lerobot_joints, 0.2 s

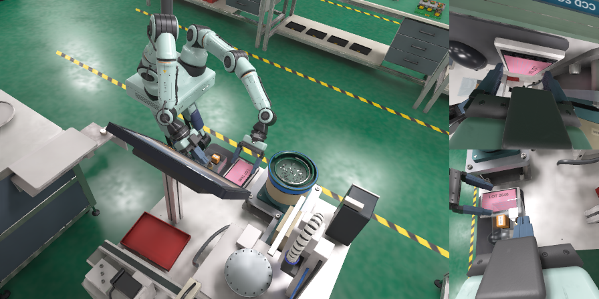R joints -19 24 -63 128 -66 -40 35, 400 -376 112, 73 3 -68, 5 -100 0, 1. L joints -27 81 -8 38 38 51 93, 517 -254 44, 0 -71 -71, 100 0 0, 85. Torso joints 333. Camera 847 -1011 1042, -33 58 -74, 83 55 6
{"right_j1.pos": -18.7, "right_j2.pos": 23.6, "right_j3.pos": -63.1, "right_j4.pos": 127.8, "right_j5.pos": -65.9, "right_j6.pos": -39.6, "right_j7.pos": 35.3, "right_grip.pos": 1, "left_j1.pos": -27.2, "left_j2.pos": 81.2, "left_j3.pos": -8.0, "left_j4.pos": 38.4, "left_j5.pos": 37.5, "left_j6.pos": 51.4, "left_j7.pos": 92.8, "left_grip.pos": 90, "t1.pos": 332.5}

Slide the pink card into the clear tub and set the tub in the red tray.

{"right_j1.pos": -18.7, "right_j2.pos": 23.5, "right_j3.pos": -63.1, "right_j4.pos": 127.9, "right_j5.pos": -65.9, "right_j6.pos": -39.7, "right_j7.pos": 35.3, "right_grip.pos": 0, "left_j1.pos": -26.9, "left_j2.pos": 81.8, "left_j3.pos": -7.9, "left_j4.pos": 38.1, "left_j5.pos": 37.6, "left_j6.pos": 51.2, "left_j7.pos": 92.4, "left_grip.pos": 90, "t1.pos": 332.5}
